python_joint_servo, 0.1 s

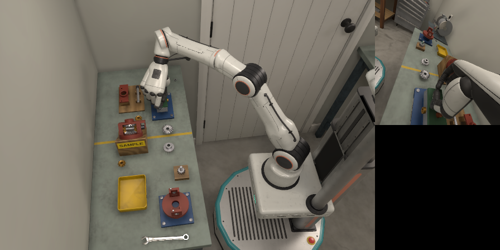R joints 40 37 61 -3 120 -152, 592 -280 77, 2 5 -100, 34 94 6, 0, tips 26 52 154, 27 80 157, 10 64 89, -15 61 79, -31 59 72. Torso joints 349. Base. Camera 503 617 1147, -2 -59 -81, -100 4 0
arm.servo_j([0.706, 0.648, 1.058, -0.052, 2.088, -2.650])
arm.gripper.move(0.000)
arm.move_thumb(0.026, 0.052, 0.154)
arm.move_index(0.027, 0.080, 0.157)
arm.move_middle(0.010, 0.064, 0.089)
arm.move_ring(-0.015, 0.061, 0.079)
arm.move_little(-0.031, 0.059, 0.072)
torso.move(0.349)
base.move(0.000, 0.000, 0.000)

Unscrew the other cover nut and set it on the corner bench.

arm.servo_j([0.705, 0.656, 1.033, -0.067, 2.114, -2.650])
arm.move_thumb(0.026, 0.058, 0.152)
arm.move_index(0.028, 0.072, 0.153)
arm.move_ring(-0.015, 0.062, 0.079)
arm.move_little(-0.030, 0.058, 0.072)
